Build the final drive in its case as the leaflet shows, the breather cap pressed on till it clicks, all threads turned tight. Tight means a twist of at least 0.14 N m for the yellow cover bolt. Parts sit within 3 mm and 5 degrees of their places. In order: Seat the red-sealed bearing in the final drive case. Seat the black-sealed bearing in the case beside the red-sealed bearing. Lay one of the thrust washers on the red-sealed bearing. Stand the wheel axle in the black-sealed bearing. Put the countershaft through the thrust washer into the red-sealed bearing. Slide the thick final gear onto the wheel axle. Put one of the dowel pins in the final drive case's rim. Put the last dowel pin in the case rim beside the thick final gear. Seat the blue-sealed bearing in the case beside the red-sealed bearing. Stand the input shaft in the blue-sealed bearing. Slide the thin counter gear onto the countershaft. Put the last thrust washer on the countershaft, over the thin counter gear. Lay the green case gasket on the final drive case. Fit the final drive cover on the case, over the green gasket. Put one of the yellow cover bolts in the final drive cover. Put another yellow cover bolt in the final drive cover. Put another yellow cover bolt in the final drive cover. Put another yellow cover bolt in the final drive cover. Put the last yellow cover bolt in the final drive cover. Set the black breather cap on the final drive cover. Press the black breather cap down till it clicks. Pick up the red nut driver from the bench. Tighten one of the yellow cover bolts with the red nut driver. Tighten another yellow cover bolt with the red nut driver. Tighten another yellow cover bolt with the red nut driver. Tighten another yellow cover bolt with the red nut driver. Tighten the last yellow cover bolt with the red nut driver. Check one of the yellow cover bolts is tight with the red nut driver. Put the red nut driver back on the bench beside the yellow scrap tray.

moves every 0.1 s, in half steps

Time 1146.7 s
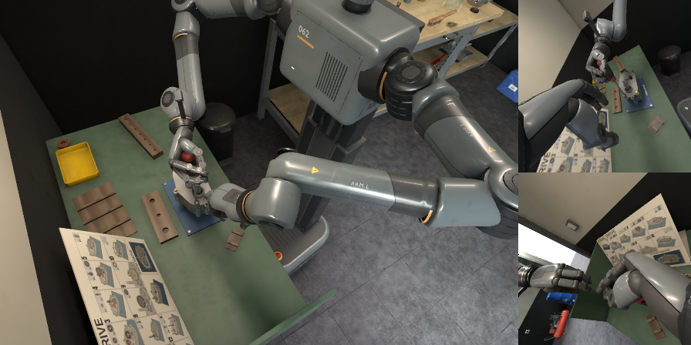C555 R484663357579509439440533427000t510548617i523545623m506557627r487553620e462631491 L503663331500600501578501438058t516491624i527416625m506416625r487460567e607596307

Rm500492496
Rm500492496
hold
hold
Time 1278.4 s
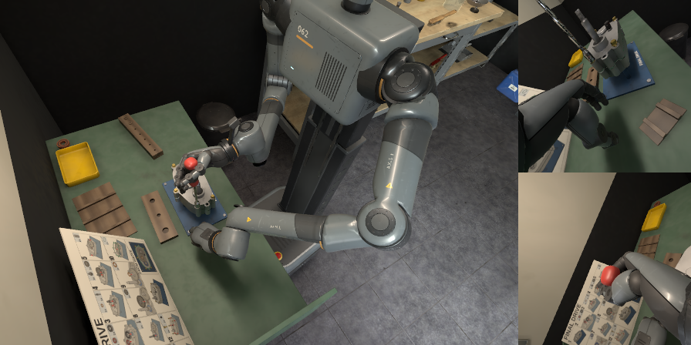C555 R472669353468501405411534530000t519550619i524558626m506546622r486564621e538679470 L488734341500600500579500438058t516491624i527416625m506416625r487460567e578636314

R506498496502496502500t498476504i501509498m500519502r500505500
R508498501502492504500t498477503i501512499
R506500500502482506500i501510500m500512501
R506502500502472506500
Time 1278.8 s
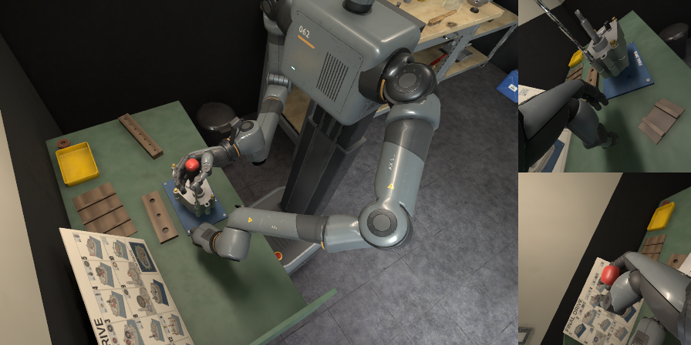C555 R475669352476501403407530523023t517527623i525568625m506565624r485569621e538679473 L488734341500600500579500438058t516491624i527416625m506416625r487460567e578636314

R508500501502460506500
R512500501502450504500
R514500503500442502500e399486567
R518500503500434502500e369470568
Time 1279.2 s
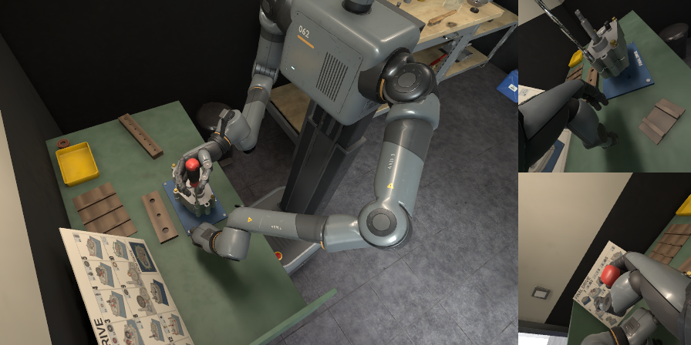C555 R478669352512501401404527488027t517525623i525569625m506569625r485569621e523678485 L488734341500600500579500438058t516491624i527416625m506416625r487460567e578636314

R518498505500428502500e329440565
R517500507500426500500
R515500511502426498500
R511502515504428496500t500501501i500498500m500498500r500499500
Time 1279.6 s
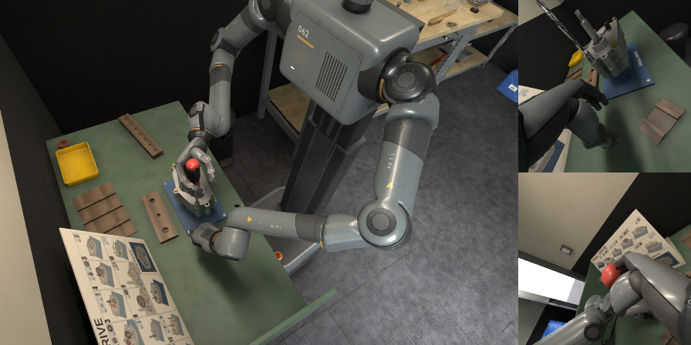C555 R485669354562499422424526440028t517525623i525569625m506569625r485569621e485660494 L488734341500600500579500438058t516491624i527416625m506416625r487460567e578636314

R507502517506434496500t500504501i499495500m500494500r500496500
R503500514508440497500t500505500i499495500
R501500512510448497500t500506500i499494500m500494500r500496500
R501500512510458497500t500506500i499494500m500494500r500496500e448426446
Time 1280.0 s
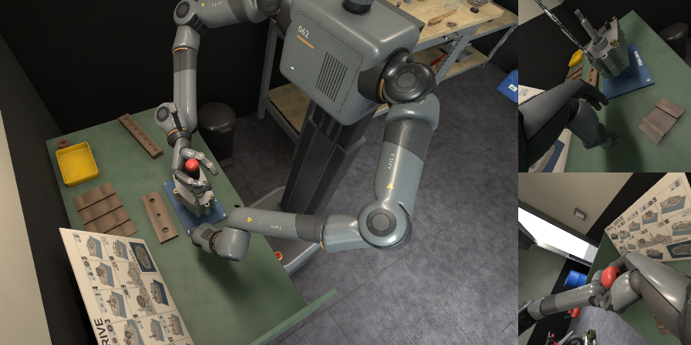C555 R487669358590499456459531415018t517529624i525563625m506563625r486565621e462636485 L488734341500600500579500438058t516491624i527416625m506416625r487460567e578636314

R501502508510474499500i499494500m500494500r500496500e467446461
R502502502510488499500t500505500i499494500m500494500r500496500e480462476
R504502498508496499500t500506500i499494500m500494500r500496500
Ri499494500m500494500r500496500
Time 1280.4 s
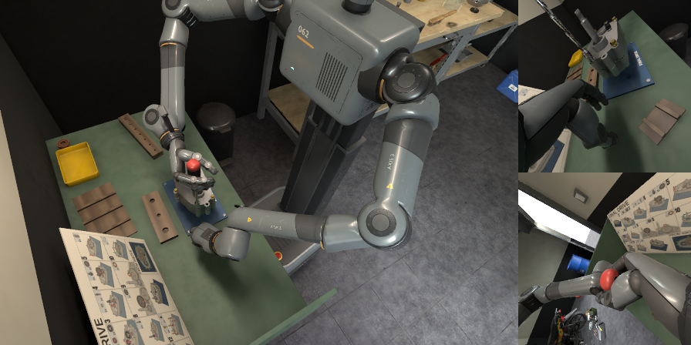C555 R487669359595500468470537412005t516534624i524556625m506556625r486562621e457628479 L488734341500600500579500438058t516491624i527416625m506416625r487460567e578636314

Rt500506499i500495499r500495500e496490498
Rt500507499r500495500
Rt501508498i500495499m500498499r501491500
R502504502502502498500t502514496i499493498m500497498r501489499
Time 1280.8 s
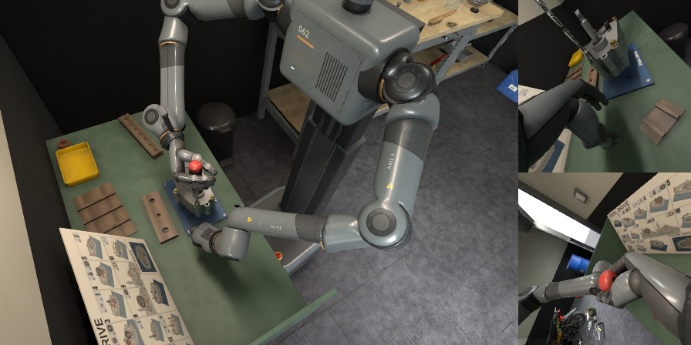C555 R487668359595501468470537412000t515536624i524553625m506552625r486560622e456627478 L488734341500600500579500438058t516491624i527416625m506416625r487460567e578636314

Rt503519493i499489496m500495497
hold
Rr500495498
hold
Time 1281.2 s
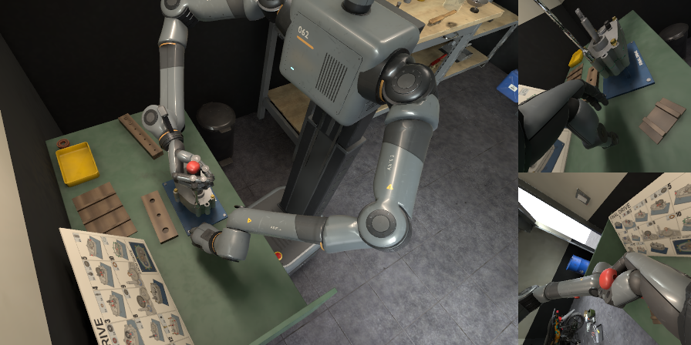C555 R486669358595502467469534411000t519547620i524555626m506545622r486558623e457628478 L488734340500600501579500438058t516491624i527416625m506416625r487460567e578636314

R508500507t500507498r500494497
Rr500495498
Rr500496498
Rr500497499
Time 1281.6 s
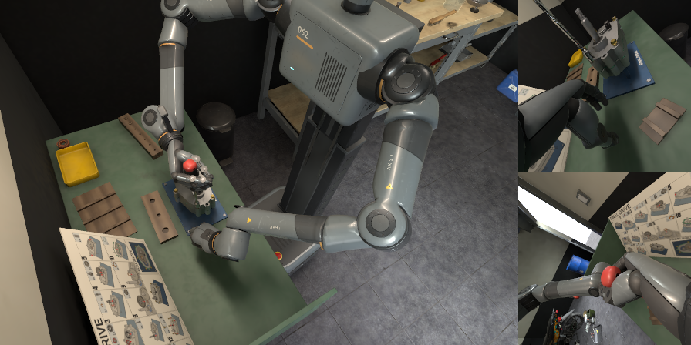C555 R486669359595502468469533411000t519548619i524556626m506543621r486559621e457628479 L488734340500600501579500438058t516491624i527416625m506416625r487460567e578636314

Rm500504502
Rr500497499
hold
hold
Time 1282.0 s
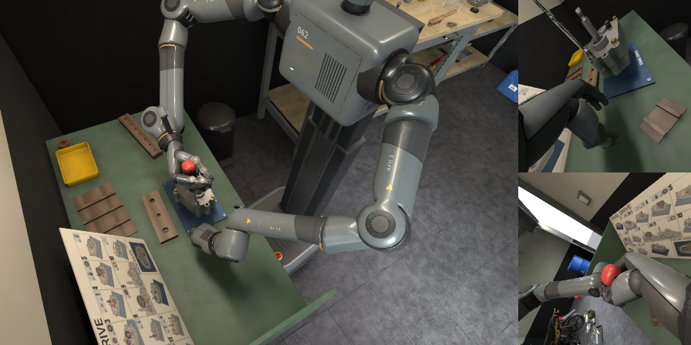C555 R486669359595502468469532411000t519549619i524557626m506544622r486561621e457628478 L488734340500600501579500438058t516491624i527416625m506416625r487460567e578636314

Rr500497499
Rr500497499
Rr500497499
Rr500498499
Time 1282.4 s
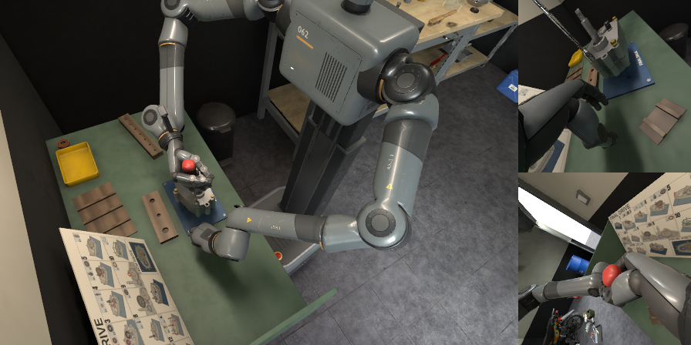C555 R486669359595503467468534411000t519549619i524557626m506543622r486562621e457628479 L488734341500600500579500438058t516491624i527416625m506416625r487460567e578636314

R510498503509506491500
R508498501507520490500r500498499
R506500498507534492500r500498500
R506500498507540492500r500499500
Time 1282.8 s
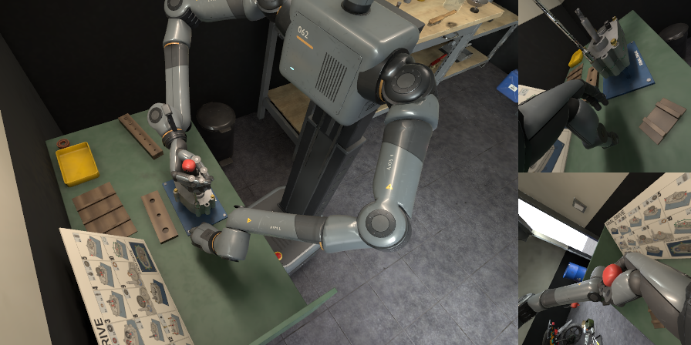C555 R486669358590502456458534416000t519549619i524557626m506544622r486564621e459631483 L488734341500600501579500438058t516491624i527416625m506416625r487460567e578636314

R506498496507538490500
R506498498505524490500
hold
hold
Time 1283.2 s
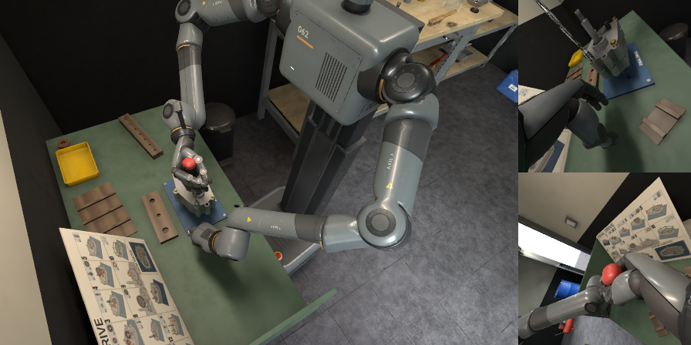C555 R485670357581502442444534424000t519549619i524557626m506544622r486564621e464638489 L488734341500600500579500438058t516491624i527416625m506416625r487460567e578636314

hold
hold
hold
R506496504
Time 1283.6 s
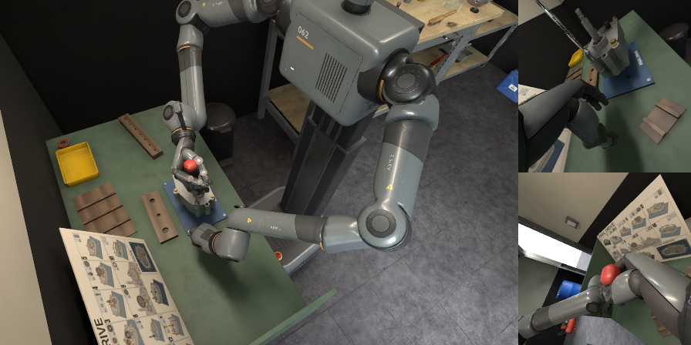C555 R485669356581500442445534424000t519550619i524558627m506546622r486564621e465639489 L488734340500600501579500438058t516491624i527416625m506416625r487460567e578636314

hold
R504498504508502495500
hold
hold
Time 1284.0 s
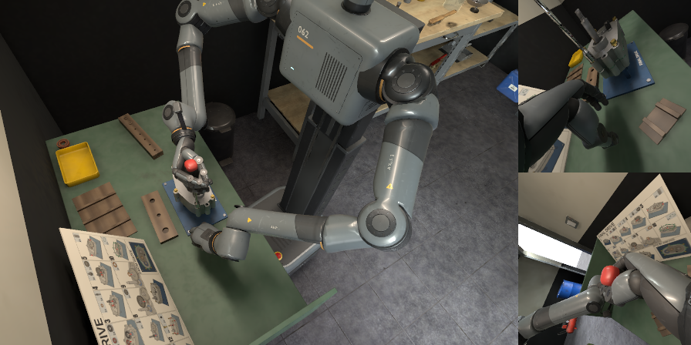C555 R485669356581500442445535424000t519550619i524557626m506545622r486564621e465639489 L488734341500600500579500438058t516491624i527416625m506416625r487460567e578636314

hold
hold
hold
R504496498506518494500
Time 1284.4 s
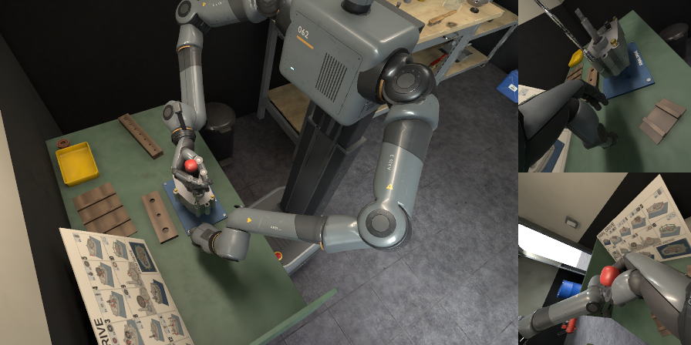C555 R485669356581500442445534424000t519550619i524557626m506545622r486563621e465639489 L488734340500600501579500438058t516491624i527416625m506416625r487460567e578636314

R500496494506532494500r500498500
R500498496506538494500
R500496498506538494500
R500496500507526492500r500498499
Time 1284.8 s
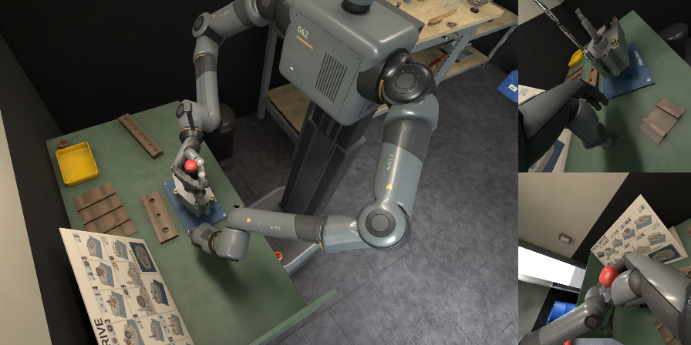C555 R483670354565501424428533438000t519549619i524557626m506544622r486563621e478654494 L488734341500600501579500438058t516491624i527416625m506416625r487460567e578636314

hold
Rt501506499i499489496
Rt502506498i499491496r500499500
hold
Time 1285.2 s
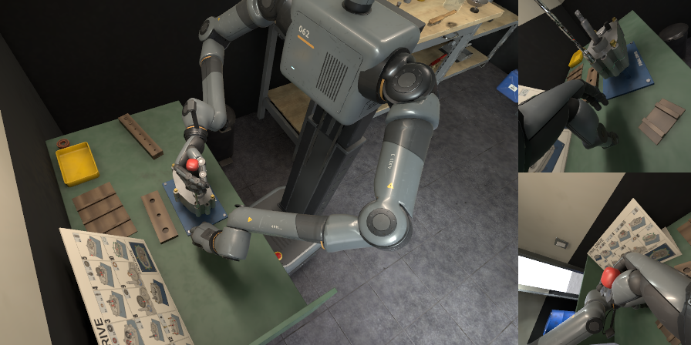C555 R484669354562500421427537443000t516549620i524550624m506547623r486562620e480655495 L488734341500600500579500438058t516491624i527416625m506416625r487460567e578636314

R498500500502504498500i499491497m500499500
R496500496500516498500
R492500493500530500500i499489496
R492500495500536500500i499488495m500501500
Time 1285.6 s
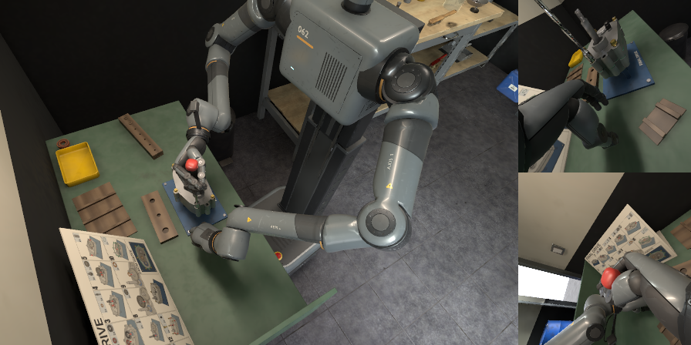C555 R482669353553501415421537451000t516547620i524553626m506546623r486562620e488662494 L488734341500600500579500438058t516491624i527416625m506416625r487460567e578636314

R492500497500536498500
R492500497500524498500i499488495
hold
hold
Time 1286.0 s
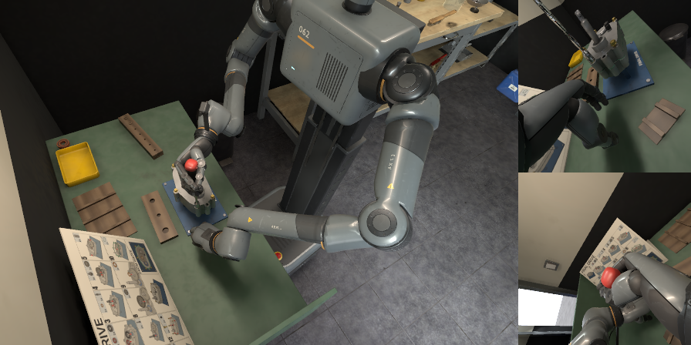C555 R480669352538501407414537465000t517547620i524553625m506547622r486564621e503671491 L488734341500600500579500438058t516491624i527416625m506416625r487460567e578636314

hold
R498500500500516498500
R496500500500532498500
R494500500500538498500e622536455
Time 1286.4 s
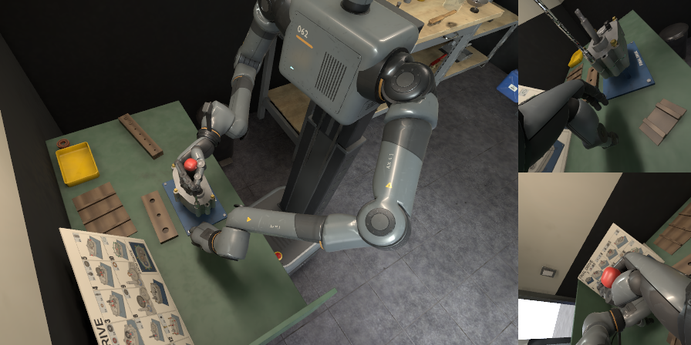C555 R479669352527501404411537475000t517547620i524553625m506547622r486564621e513676488 L488734341500600500579500438058t516491624i527416625m506416625r487460567e578636314

R494500498500536498500
R494500500500524498500
hold
hold
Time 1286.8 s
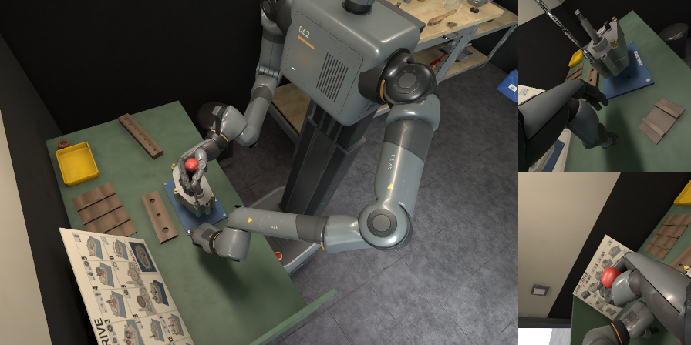C555 R478669352511501401407537490000t517547620i524553625m506547622r486564621e529679481 L488734341500600500579500438058t516491624i527416625m506416625r487460567e578636314

hold
R498500500500516498500
R494500500500532498500e594498447
R494500500500538498500e595490441
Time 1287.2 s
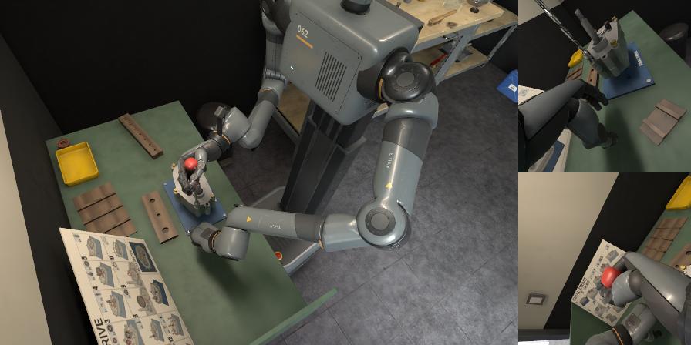C555 R476669352500501400407537501000t517547620i524553625m506547622r486564621e539679476 L488734341500600500579500438058t516491624i527416625m506416625r487460567e578636314

R494500500500536498500e572488447
R496500500500522498500i499492497m500499500
hold
hold
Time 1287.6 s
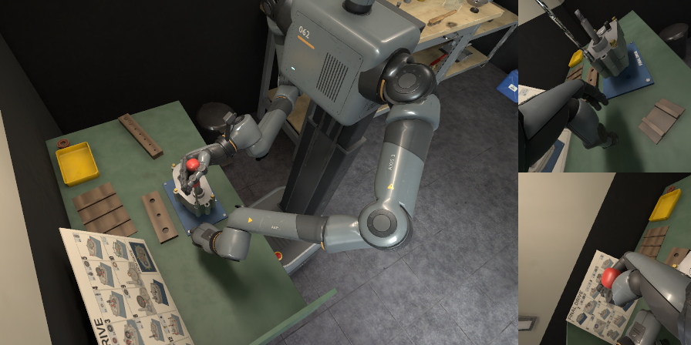C555 R475669352483501401409537516000t516548620i524550625m506548623r486562620e549677469 L488734341500600500579500438058t516491624i527416625m506416625r487460567e578636314

Ri499491496
R500500500500502500500
R498500498498510500500i499489495m500499499e500500494
R496500500498518498500r500499500e495500492
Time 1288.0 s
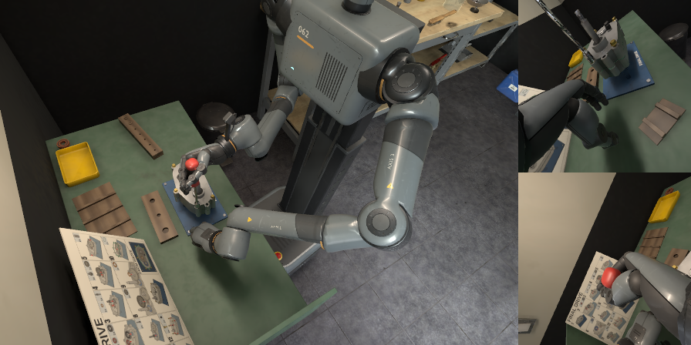C555 R474669352480501402409537519000t516548620i524552625m506548623r486563621e549677469 L488734341500600500579500438058t516491624i527416625m506416625r487460567e578636314

R496500500498520498500e489502491
R496500502498520498500e485504491
hold
R502500498498504498500i499493497r500498499
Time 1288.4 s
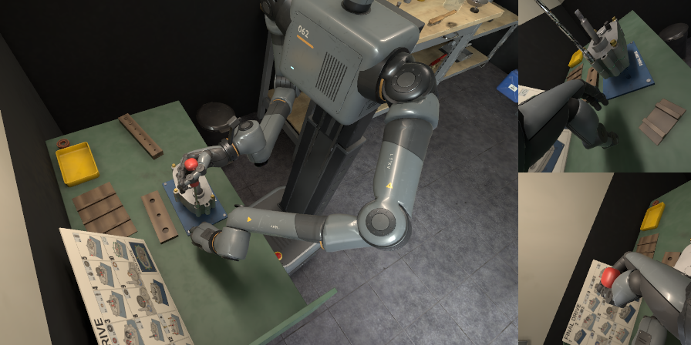C555 R472669352468501405412536530000t516549619i523547623m506547622r486565621e546678468 L488734341500600500579500438058t516491624i527416625m506416625r487460567e578636314

Rt503506499
hold
Rr500499500
Rr500499500
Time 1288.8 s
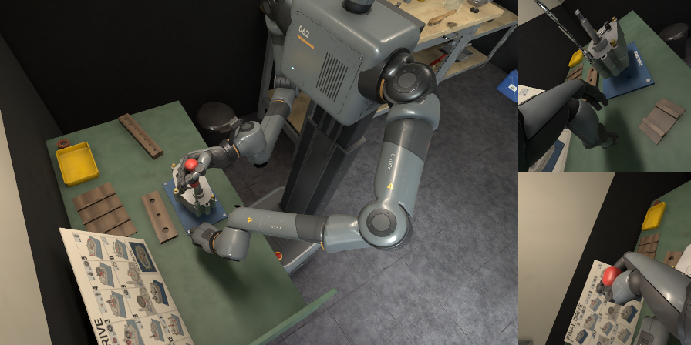C555 R473669352468500405411535530000t516552619i523546622m506548623r486568621e546678467 L488734341500600500579500438058t516491624i527416625m506416625r487460567e578636314

hold
Rr500498500
Rr500498500
Rr500498500
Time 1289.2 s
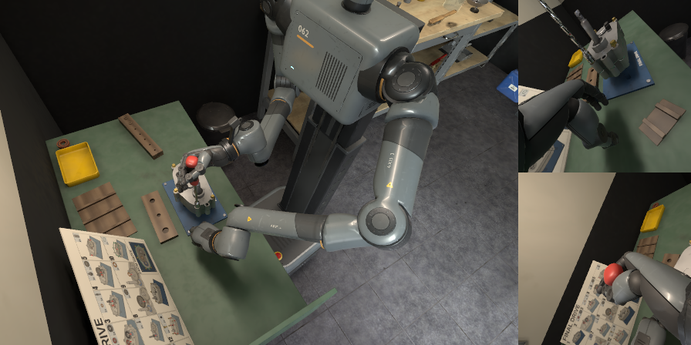C555 R473669353468502405411535531000t516553619i523545622m506547622r485572621e546678468 L488734341500600500579500438058t516491624i527416625m506416625r487460567e578636314

hold
Rr500497499
Rr500497499
Rr500498500
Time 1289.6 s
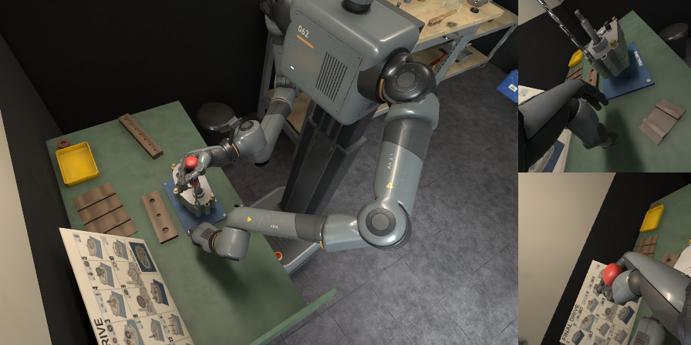C555 R473669353468502405412535531000t516553618i523545622m506547622r485573621e546678467 L488734341500600500579500438058t516491624i527416625m506416625r487460567e578636314

hold
R500500498r500499500
Rr500498500
hold
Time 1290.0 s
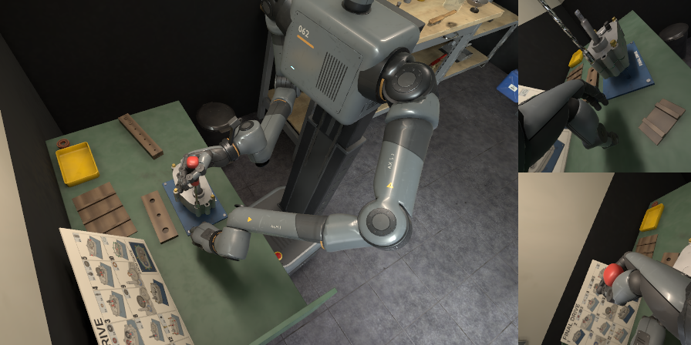C555 R473669353468502405412536531000t516552619i523544621m506546622r485575621e546677467 L488734341500600500579500438058t516491624i527416625m506416625r487460567e578636314

Rr500498500
hold
hold
Rr500498500
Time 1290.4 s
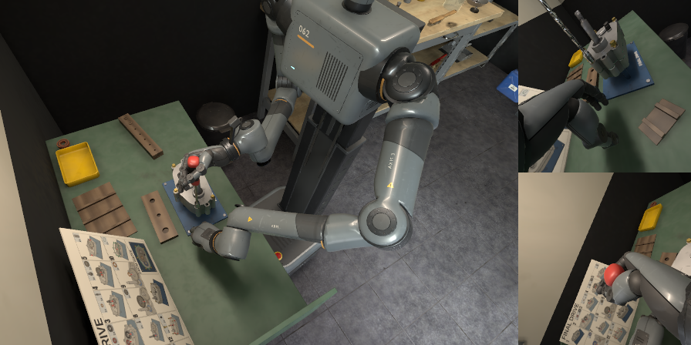C555 R473669353468503405412537531000t516552619i523544621m506546622r485576621e547677467 L488734341500600500579500438058t516491624i527416625m506416625r487460567e578636314

hold
Rr500498500
Rr500498500
hold
Rr500498500
hold
hold
Rr500498500
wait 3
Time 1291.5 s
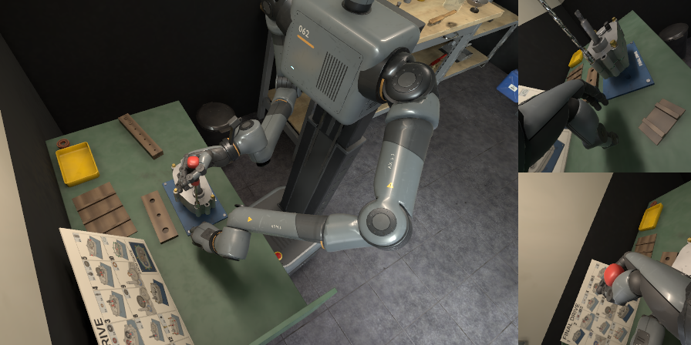C555 R473669353468502405412537531000t516552619i523544621m506546622r485578621e547677467 L488734341500600500579500438058t516491624i527416625m506416625r487460567e578636314

Rr500498500
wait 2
Rt502501500r500498500
Rt502499501i500501501m500502501
R498500496498500504500t502493502i501507502m500507502r500496500e481506507
R498500496499496508500t501482505i501514503m500516503r501492500e465508517
R500502498501488514500t501476505i502520503m500516502r501490500e447510532
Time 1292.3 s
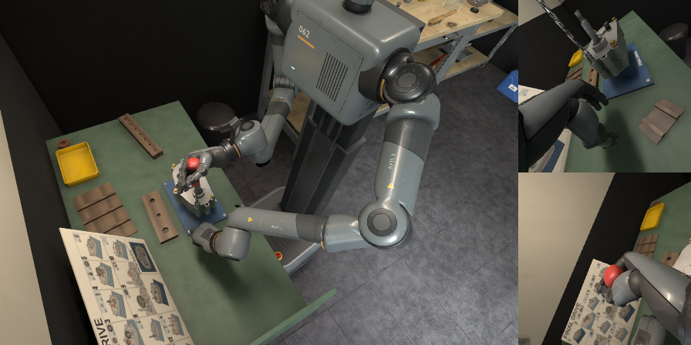C555 R474669352469502405411535530000t515548619i524548622m506551623r485577621e543678468 L488734341500600500579500438058t516491624i527416625m506416625r487460567e578636314

R502504500503478516500t501478504i502519502m500515501
R504500500501468514500i501512500m500509500
R508496501499464512500i501506500
R510498501499464508500e457496541
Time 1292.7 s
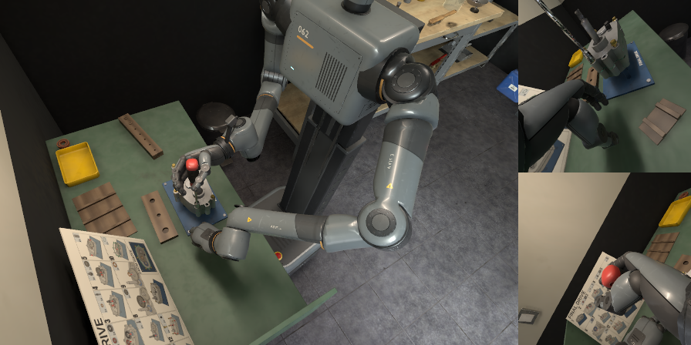C555 R475669351490501401404525510024t516527623i525567624m506568624r486568621e533679477 L488734341500600500579500438058t516491624i527416625m506416625r487460567e578636314

R510500501500464506500e459496537
R510500501500466504500e457494533
R508498501500470504500e454492529
R504500500500482504500e469494518
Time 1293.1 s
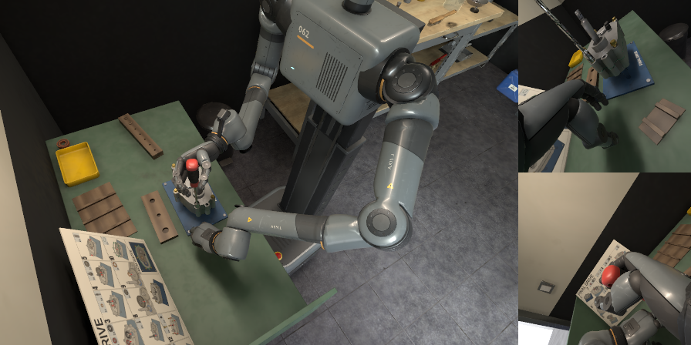C555 R478669351515500401403522486026t516526623i525568625m506568624r486568621e523678484 L488734341500600500579500438058t516491624i527416625m506416625r487460567e578636314

hold
R502500500
hold
hold
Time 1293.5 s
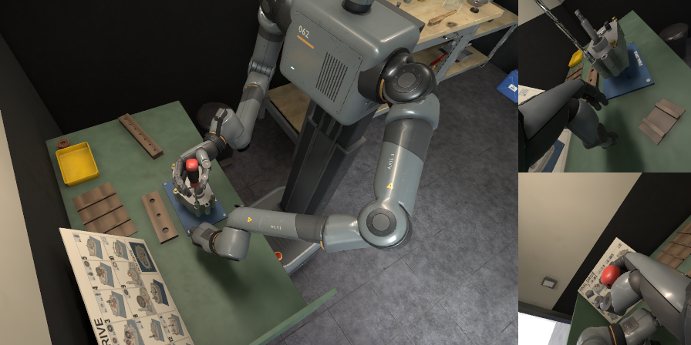C555 R478669352517500402404521483026t516526623i525568625m506568624r486568621e522678485 L488734341500600500579500438058t516491624i527416625m506416625r487460567e578636314

hold
R498500502
R498498502
hold
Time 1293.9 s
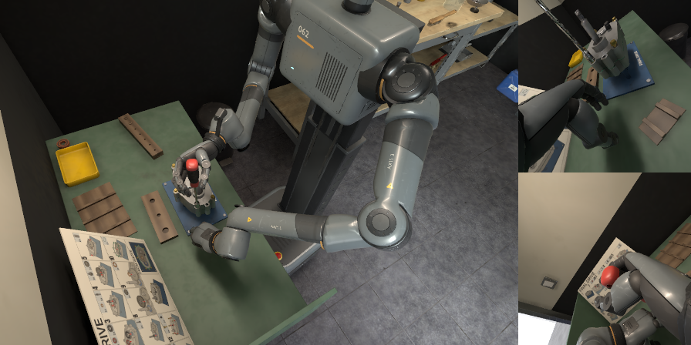C555 R478669352517500401404521483026t516526623i525568625m506568624r486568621e522678485 L488734341500600500579500438058t516491624i527416625m506416625r487460567e578636314

hold
R500500500500498498500t500499500
R502500502502494494500i500501500m500501500r500501500e481496511
R506500504503488490500
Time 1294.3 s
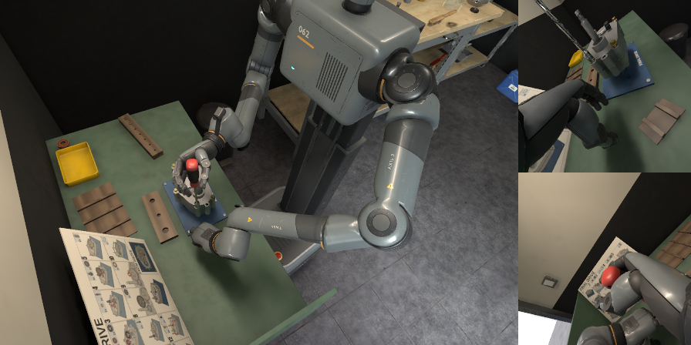C555 R478669352519501402404523481026t516526623i525568625m506569624r486568621e520677486 L488734341500600500579500438058t516491624i527416625m506416625r487460567e578636314

R508502505503478492500e440482528
R508500505500466498500e417470532
R512500505500456500500
R514500507500448500500t501499500
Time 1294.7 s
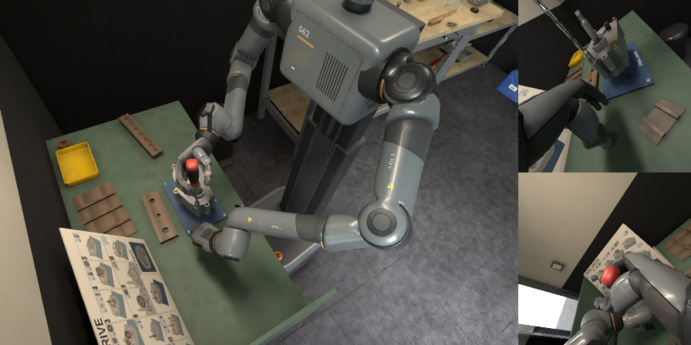C555 R482669353542500409412526459027t516525623i526569625m506569624r485569621e502670492 L488734341500600500579500438058t516491624i527416625m506416625r487460567e578636314

R511500509500438500500
R511500513502432500500
R509500517502428500500e362374464
R507500519502424500500e394392438
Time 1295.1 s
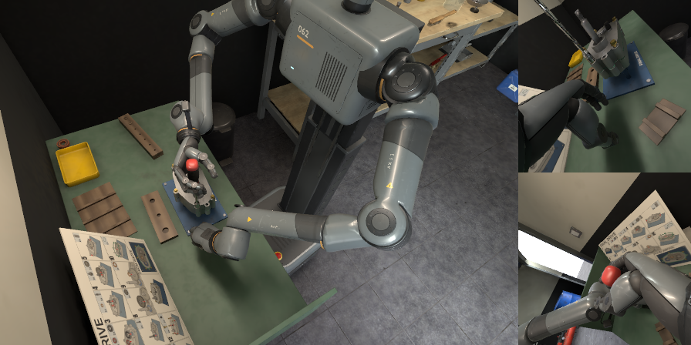C555 R486669356580499440442526423028t517524623i526569625m506569624r485569621e470647491 L488734341500600500579500438058t516491624i527416625m506416625r487460567e578636314

R505500518504424500500e422414420
R504500520506426500500t500503500i500498500m500498500r500498500
R502500520508432501500t500505500i500496500m500495500r500496500
R501500516510438501500i500496500r500496500
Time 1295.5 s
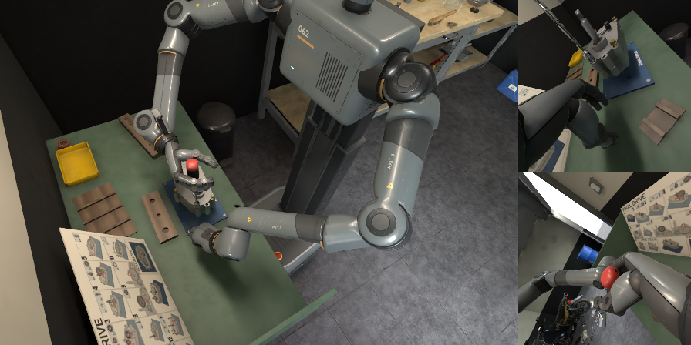C555 R487669362599499488489529405025t517526623i525567625m506568624r486567621e458633473 L488734341500600500579500438058t516491624i527416625m506416625r487460567e578636314

R503502512510448501500t500504500i500495500m500495500r500496500
R503502510510460503500t500504500i500495500m500495500r500496500
R502502506510476503500i500495500m500495500r500496500
R500500504508490503500t500504500i500495500m500495500r500496500
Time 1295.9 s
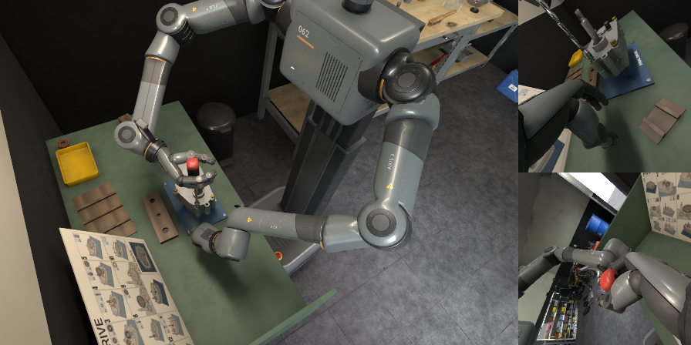C555 R487669365598500517516536408014t517531623i525562625m506561624r486562621e456629460 L488734341500600500579500438058t516491624i527416625m506416625r487460567e578636314

R502500502t500504500i500495500m500495500r500496500
R502500502502500500500t500504500i500495500m500495500r500496500
R502502500502500500500t500504500i500495500m500495500r500495500
Rt500505500i500495500m500495500
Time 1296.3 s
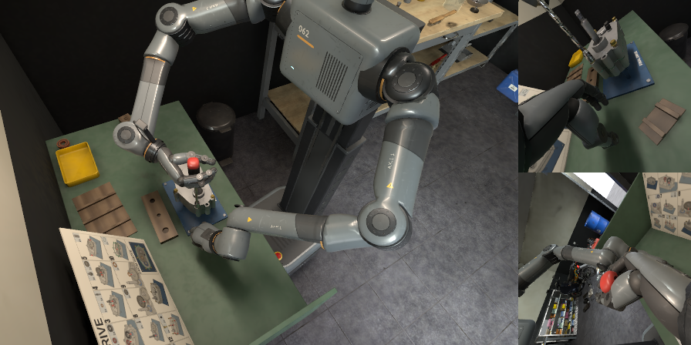C555 R487668366598500519517537409005t517534624i524556625m506555625r486559621e456629459 L488734341500600500579500438058t516491624i527416625m506416625r487460567e578636314

Rt500506500i500495500m500496500r500495500
Rt501507500r501494500
Rt501509499
Rt502510497i500496498m500498499r501490499
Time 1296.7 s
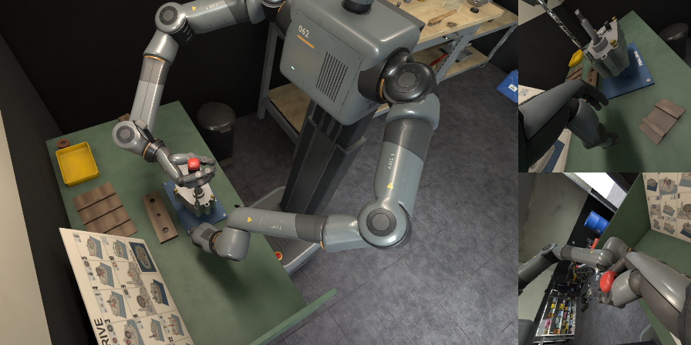C555 R487668365598502519517537409001t515534625i524552625m506551625r486559623e456628459 L488734341500600500579500438058t516491624i527416625m506416625r487460567e578636314

Rt503515495i499493497m500496498
R502504502504502496500t504519494i499491497m500495498
hold
hold
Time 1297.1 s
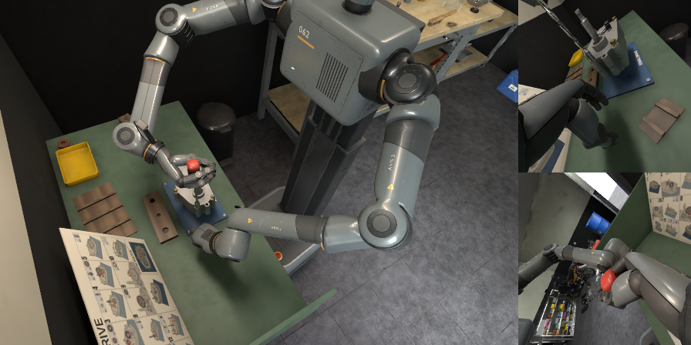C555 R487668364598502519517534408000t514539623i524548624m506551625r487556623e456629459 L488734340500600501579500438058t516491624i527416625m506416625r487460567e578636314

hold
R501502512 L500498504
L500498504
hold
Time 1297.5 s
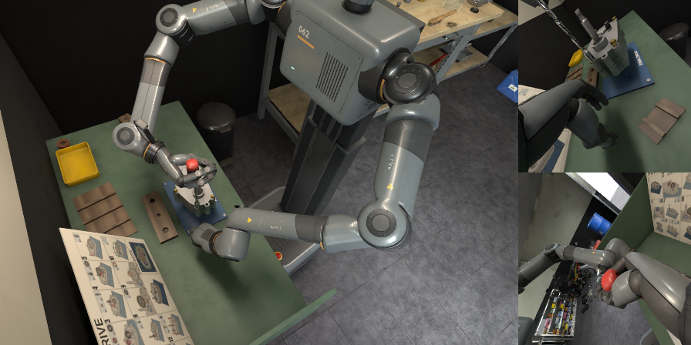C555 R487668365598502519518533407000t514540623i524548624m506553626r487556623e456630459 L488734341500600501579500438058t516491624i527416625m506416625r487460567e578636314

R499504510i500495498m500494497r500495498
L502500500
Rm500495497r501493497
R501502508r500494497
